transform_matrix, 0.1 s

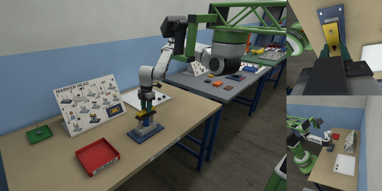R 599 253 965, 0 0 -100, 99 12 0, 35. Base. Camera -75 765 1484, 72 -52 -45, -59 -81 0
matrix: -0.119 0.993 -0.003 0.599 0.993 0.119 -0.002 0.253 -0.002 -0.003 -1.000 0.965; gripper: 0.035
base: 0.000 0.000 0.000

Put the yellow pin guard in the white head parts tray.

matrix: -0.119 0.993 -0.001 0.600 0.993 0.119 -0.002 0.253 -0.002 -0.002 -1.000 0.983; gripper: 0.000
